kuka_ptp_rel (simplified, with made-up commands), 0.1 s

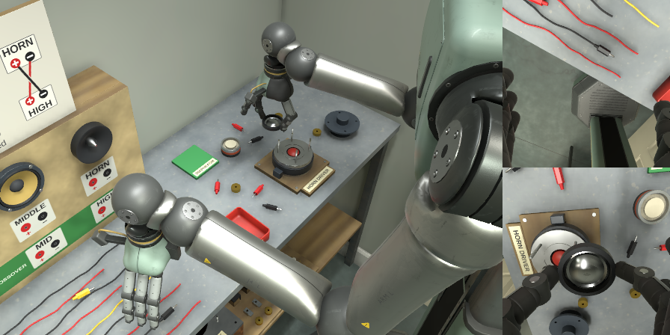R joints -6 10 4 114 30 -111 -5, 405 -340 168, 1 0 -100, 90 -44 1, 51, tips 0 -34 145, 23 79 145, 0 34 146, -23 78 145. L joints 10 3 -10 104 11 -114 90, 501 194 201, 0 0 -100, 0 -100 0, 126, tips 0 76 145, 23 -74 147, 0 -74 147, -23 -74 147. Torso joints 923. Base. Camera 226 616 1001, 17 -67 -72, -97 -25 1

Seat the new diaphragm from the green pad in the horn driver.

R: PTP_REL {A1 -2.75, A2 -0.59, A3 0.89, A4 1.11, A5 1.58, A6 1.43, A7 -2.25}
R: GRIP(36.1)
L: PTP_REL {A1 0.04, A2 -0.02, A3 0.01, A4 -0.10, A5 0.00, A6 0.04, A7 -0.02}
